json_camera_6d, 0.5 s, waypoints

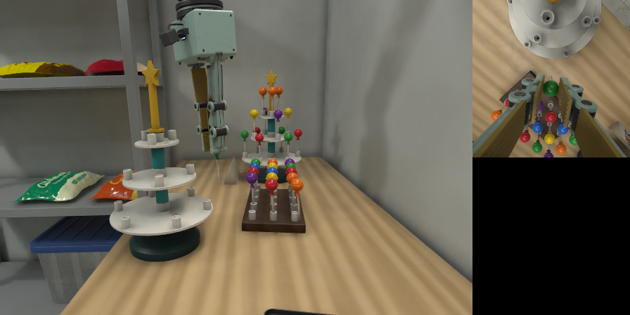R -48 -36 630, 8 97 24, -53 -16 83, 25. Base. Camera 296, -3 -97 -23
{"arm": {"position": [-0.048, -0.036, 0.630], "rotation": [-0.841, 0.196, -0.504, -0.535, -0.157, 0.830], "gripper": 0.025}, "base": [0.000, 0.000, 0.000]}

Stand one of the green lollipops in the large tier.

{"arm": {"position": [-0.169, -0.059, 0.650], "rotation": [-0.904, 0.167, -0.393, -0.421, -0.200, 0.885], "gripper": 0.024}, "base": [0.000, 0.000, 0.000]}
